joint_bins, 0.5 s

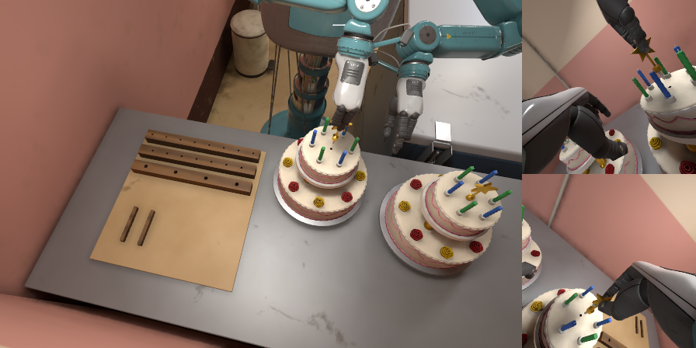R joints 97 -3 -88 78 52 -88 84, 535 77 313, 7 0 -100, 99 -7 7, 0, tips 15 37 124, 17 52 126, 7 45 63. L joints 48 53 -64 132 0 -79 82, 494 208 234, 47 -2 -88, -88 -14 -46, 38, tips 15 -11 124, 15 -83 126, 6 -44 74. Torso joints 409. Base. Camera 948 3 842, -44 -10 -89, -22 98 0

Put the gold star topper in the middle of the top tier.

127 128 126 128 128 130 129 0 128 128 128 128 128 128 128 128 128 128 128 128 128 128 128 128 101 128 128 128 128 128 128 128 128 128 128 128 128 128
